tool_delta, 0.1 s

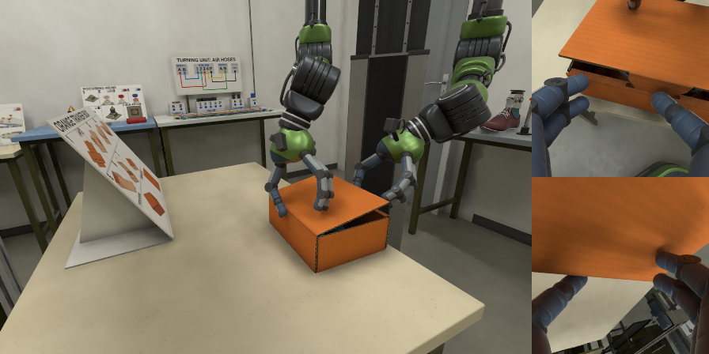R 54 218 444, 9 85 -51, 82 -36 -44, 63, tips 0 -40 145, 12 40 146, -12 39 147. L 205 218 493, -61 66 -44, -55 5 83, 59, tips 0 38 146, 12 -37 147, -12 -37 147. Base. Camera 1086, -2 34 94, 100 5 0

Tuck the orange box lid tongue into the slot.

R501499502501500500499i500499500m500500500 L501500502502500497499t500500500i500500500m500500500 B500500500
